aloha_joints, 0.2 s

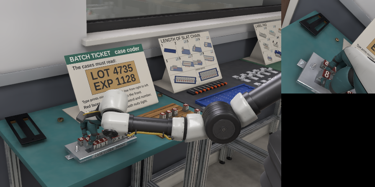R joints 43 -3 48 -38 -62 55, 667 -289 68, 9 -10 -99, 71 -69 14, 5, tips 15 32 124, 15 61 125, 7 45 62, -10 42 56, -22 42 51. Torso joints 447. Base. Camera 427 636 637, 7 -92 -38, -99 -9 5
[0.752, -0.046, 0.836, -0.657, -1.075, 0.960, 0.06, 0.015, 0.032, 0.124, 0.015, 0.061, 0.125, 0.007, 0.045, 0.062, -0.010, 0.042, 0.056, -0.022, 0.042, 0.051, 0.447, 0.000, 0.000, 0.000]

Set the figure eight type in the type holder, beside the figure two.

[0.750, -0.045, 0.805, -0.668, -1.044, 0.985, 0.00, 0.017, 0.051, 0.118, 0.018, 0.042, 0.119, 0.007, 0.045, 0.062, -0.010, 0.042, 0.056, -0.022, 0.042, 0.051, 0.447, 0.000, 0.000, 0.000]
